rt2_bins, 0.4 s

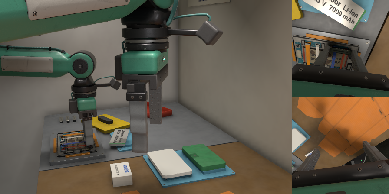R 530 11 194, 0 0 -100, 0 -100 0, 110. L 282 346 38, 0 0 -100, 47 -88 0, 55. Base. Camera 622 -423 353, -21 95 -24, 98 21 -3

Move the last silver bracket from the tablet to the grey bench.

0 128 128 128 128 128 128 0 119 137 146 128 128 128 162 128 128 128
